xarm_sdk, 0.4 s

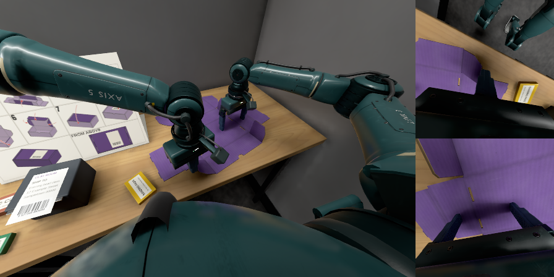R 502 -247 15, 1 0 -100, -34 94 0, 108. L 312 -39 52, 0 1 -100, -34 94 1, 0. Base. Head -16 48. Camera 103 -21 397, 65 -19 -74, -28 -96 0
right.set_servo_cartesian([501.9, -247.4, 14.9, -179.9, 0.3, -160.3])
right.set_gripper_position(835)
left.set_servo_cartesian([311.6, -39.3, 51.8, 179.4, 0.0, -160.2])
left.set_gripper_position(0)
base.move(0.0, 0.0, 0.0)
head.move(-16.4, 47.6)

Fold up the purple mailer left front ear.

right.set_servo_cartesian([501.0, -247.2, 1.8, -179.1, -0.3, -160.3])
right.set_gripper_position(845)
left.set_servo_cartesian([334.1, -94.0, 60.8, 180.4, -0.1, -160.2])
base.move(0.1, -0.1, 0.0)
